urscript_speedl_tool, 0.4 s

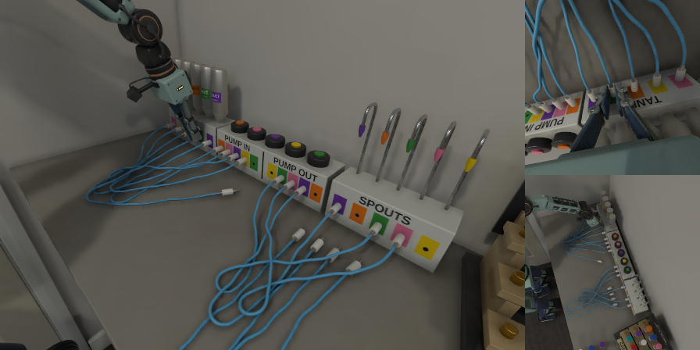R -179 299 699, 25 93 28, -75 0 67, 12. Base. Camera 1227, 3 52 85, 100 -6 0

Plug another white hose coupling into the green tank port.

speedl(in_tool([-0.007, 0.000, 0.003, 0.00, -0.01, 0.00]), a=5)
rq_move(255)
set_base([-0.001, 0.000, 0.001])
